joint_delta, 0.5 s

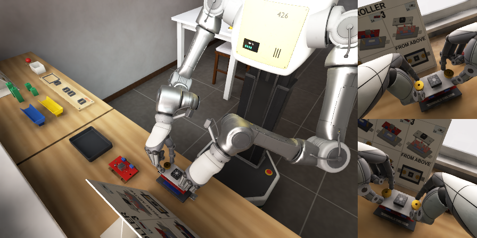R joints 24 14 -33 109 12 -80 53, 624 -45 75, 0 34 -94, 100 0 0, 18, tips 15 27 134, 16 74 135, 7 47 80, -11 44 71. L joints 28 22 -40 110 16 -77 63, 624 45 75, 0 -34 -94, -100 0 0, 17, tips 15 -28 134, 16 -74 136, 7 -47 80, -11 -43 72. Torso joints 757. Base. Camera 924 274 690, -55 -49 -68, -66 75 0

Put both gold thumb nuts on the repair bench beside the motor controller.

R500500500500500500500482t501512498i502487497m500500499r500500498 L500500500500500500500483t501490499i501513498m500500499r500500498 B500500500
